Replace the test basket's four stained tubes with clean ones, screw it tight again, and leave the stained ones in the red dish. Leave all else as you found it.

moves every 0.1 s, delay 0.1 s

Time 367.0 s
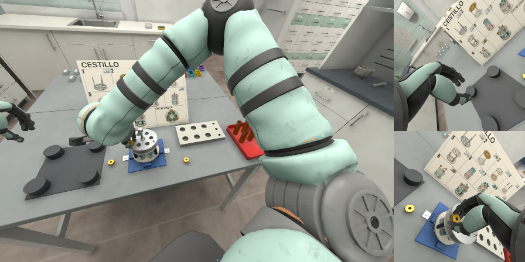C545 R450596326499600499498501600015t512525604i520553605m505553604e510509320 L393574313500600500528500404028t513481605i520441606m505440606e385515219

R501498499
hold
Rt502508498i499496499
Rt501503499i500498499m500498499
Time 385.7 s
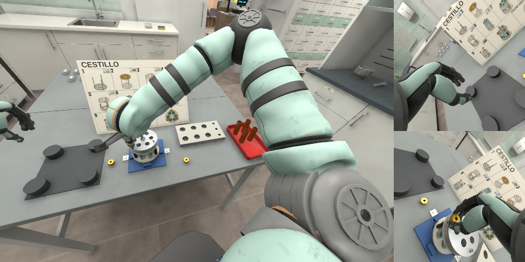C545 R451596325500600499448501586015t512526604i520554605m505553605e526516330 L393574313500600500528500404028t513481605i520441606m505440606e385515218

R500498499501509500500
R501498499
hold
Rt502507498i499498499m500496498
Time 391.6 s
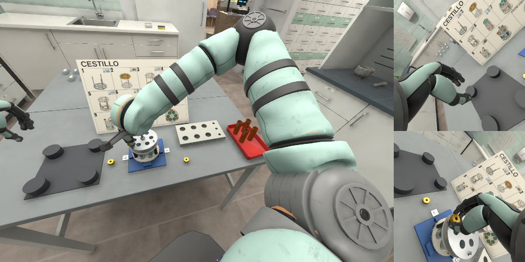C545 R451596325500600499442501582015t511526604i520554605m505554605e526515330 L393574313500600500528500404028t513481605i520441606m505440606e385515218

R501498499501509500500
R501498499
hold
Rt502507498i499497499m500496499
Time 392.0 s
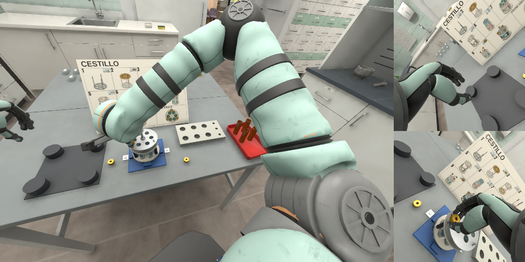C545 R451596325499600500462500593015t511526604i520554605m505554605e520513327 L393574313500600500528500404028t513481605i520441606m505440606e385515218

R501498499500499500500t501502500i500499500m500499500
R501498499500495500500t500499500i500501500m500501500
R501499499500481500500t500499500i500501500m500501500
R501499500500465500500t500498500i500502500m500502500e530515516
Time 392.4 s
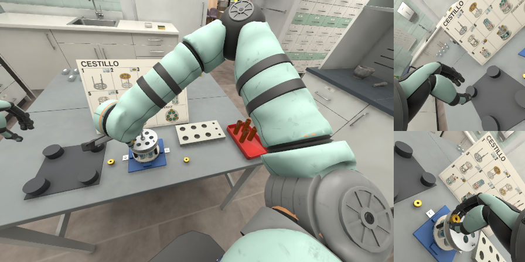C545 R451596325500600500459500591017t511525605i520554605m505555605e521513327 L393574313501600500528500404028t513481605i520441606m505440606e385515218

R502499500500458500500
R502499500500457500500i500501500
R502499500499457500500t501499500m500499500
R501498500499460500500m500499500
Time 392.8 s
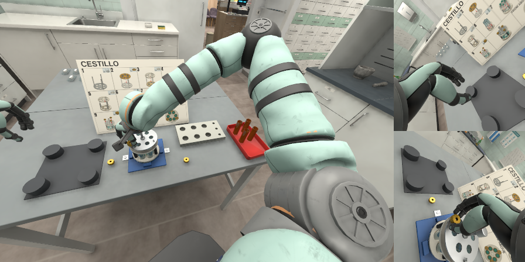C545 R451596325501600500416500554020t511523605i520556605m505557605e534519333 L393574313500600500528500404028t513481605i520441606m505440606e385515218

R500498500500476501500t501499500e510502502
R500498500500492501500t501499500
Rm500501500
Ri500501500
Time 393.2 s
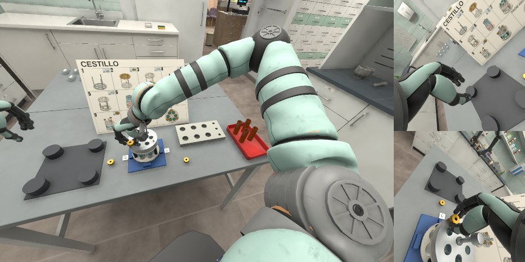C545 R451596325500600500402500519021t512522605i520556605m505556605e540521334 L393574313500600500528500404028t513481605i520441606m505440606e385515218

R501499499t501503500i500498500m500497500
Rt501505500i500496500m500495500
Rm500495500
Rt500501499i500501500m500499499
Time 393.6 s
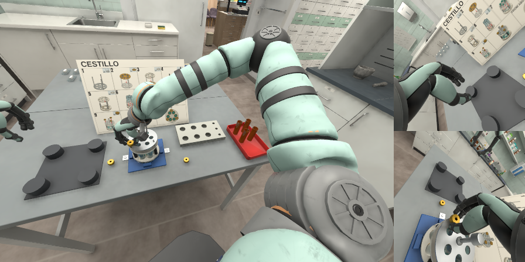C545 R451596325500600500402500519018t513524605i520555605m505555606e540521335 L393574313500600500528500404028t513481605i520441606m505440606e385515218

Rt500505498i499499499m500497498
Rt501510497i499497499m500496498
R501499499500504500500t501511497i499496499m500495498
R501499498500519500500
R500498498500535500500t501509498
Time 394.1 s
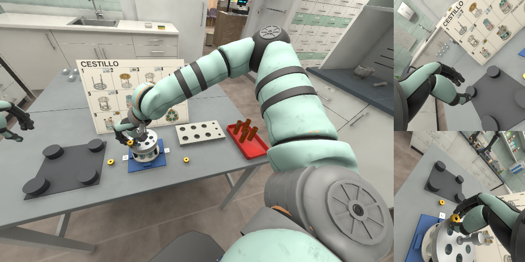C545 R451596325501600500403501525015t512526604i520554605m505554605e540521334 L393574313500600500528500404028t513481605i520441606m505440606e385515218

R500498498500542500500i499496499m500494498
R500498498500543500500
R500498499501543500500e461484484
R500498499501540500500
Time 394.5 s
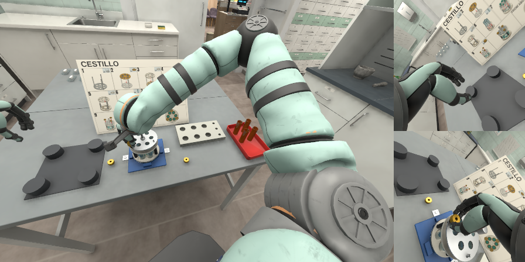C545 R451596325500600499436501577015t511526604i520554605m506554605e530517332 L393574313500600500528500404028t513481605i520441606m505440606e385515218

R501498498501525500500
Rt504510497m499494498
hold
hold
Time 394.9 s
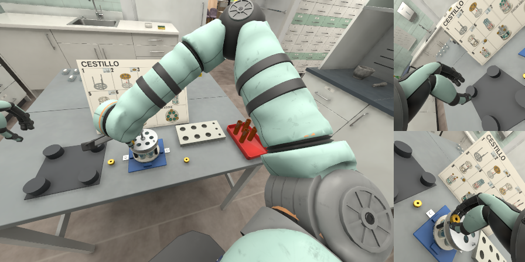C545 R451596325500600500461500592015t511526604i520554605m506554605e520513327 L393574313501600500528500404028t513481605i520441606m505440606e385515218

R501498499500501500500t503507498i500497499m500495498
Rt500502500i500499500m500498500
Rt499499500i500501500m500501500
Rt499499500m500501500
Rt500498500i500502500m500502500
